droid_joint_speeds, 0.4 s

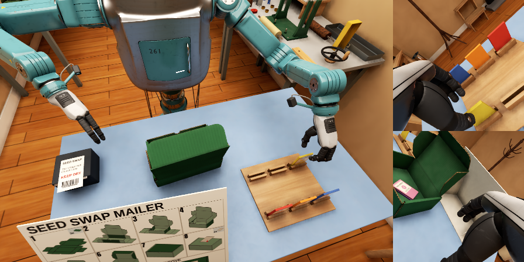R joints 124 84 -120 132 71 -37 22, 453 -259 182, 17 12 -98, 80 56 21, 91, tips 15 -6 124, 21 99 125, 4 100 126. L joints 50 44 -16 85 40 -79 15, 610 423 125, 0 0 -100, -99 -12 0, 32, tips 15 -23 124, 21 -71 125, 4 -71 125. Torso joints 255. Base. Camera 844 7 667, -56 9 -82, 16 99 0

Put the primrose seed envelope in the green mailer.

[0.00, 0.00, 0.00, 0.00, 0.00, 0.00, 0.00, 0.05, 0.000, 0.000, 0.000, 0.000, 0.000, 0.000, 0.000, 0.000, 0.000, -0.08, -0.03, 0.00, -0.07, -0.03, 0.14, -0.03, 0.71, 0.000, -0.013, -0.003, -0.001, 0.007, -0.002, 0.000, 0.005, 0.000, 0.000, 0.000, 0.000, 0.000]
